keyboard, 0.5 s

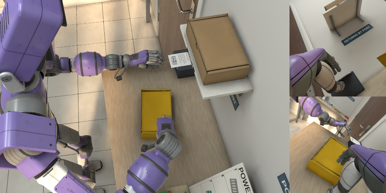R 50 1095 427, 1 100 6, 0 -6 100, 75, tips 15 2 125, 21 92 126, 4 92 126, -13 92 122. L 47 1132 792, 88 48 2, -48 88 2, 28, tips 15 -26 124, 21 -68 125, 4 -68 125, -13 -68 121. Base. Camera 1214, -1 88 48, 100 2 0

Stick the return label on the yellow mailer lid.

R> x1 L> d13 w12 k1 q8 x1
